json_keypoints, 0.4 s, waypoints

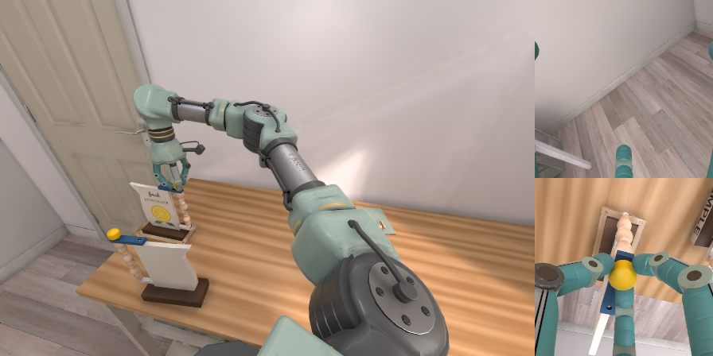R 588 -343 1014, 0 0 -100, -13 99 0, 20, tips 0 -18 146, 15 9 147, -15 10 147. L 379 488 1233, 97 4 -25, 6 -100 4, 142, tips 0 82 147, 71 -41 147, -71 -41 147. Base. Head -56 33. Camera 75 -73 1371, 47 -70 -54, -83 -56 0
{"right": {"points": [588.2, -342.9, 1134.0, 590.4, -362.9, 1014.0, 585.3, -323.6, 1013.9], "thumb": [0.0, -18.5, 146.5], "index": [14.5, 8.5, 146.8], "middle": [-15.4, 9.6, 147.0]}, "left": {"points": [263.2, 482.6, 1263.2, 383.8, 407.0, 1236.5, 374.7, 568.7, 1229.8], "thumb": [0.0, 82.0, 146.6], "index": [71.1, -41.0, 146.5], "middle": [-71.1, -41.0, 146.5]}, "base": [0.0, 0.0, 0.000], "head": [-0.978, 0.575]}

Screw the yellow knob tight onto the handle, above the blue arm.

{"right": {"points": [587.9, -342.1, 1133.7, 578.5, -351.5, 1013.8, 596.8, -334.8, 1013.6], "thumb": [0.0, -15.2, 144.8], "index": [10.7, 7.1, 145.5], "middle": [-10.4, 5.6, 144.6]}, "left": {"points": [262.9, 482.7, 1263.2, 383.5, 407.1, 1236.5, 374.5, 568.9, 1229.9]}, "base": [0.0, -0.1, 0.000]}
